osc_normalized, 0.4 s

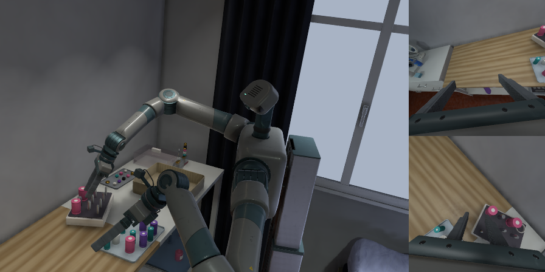R 749 6 195, 39 20 -90, 48 -88 1, 49. L 469 491 370, 67 11 -73, -8 -97 -22, 128. Base. Camera 139 1345 1059, 9 -93 -36, -99 -14 10

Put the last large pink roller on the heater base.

[-0.525, 0.233, -0.059, 0.004, 0.000, 0.250, 0.24, 0.000, 0.000, 0.000, 0.000, 0.000, 0.000, -1.00, 0.000, 0.000, 0.000]
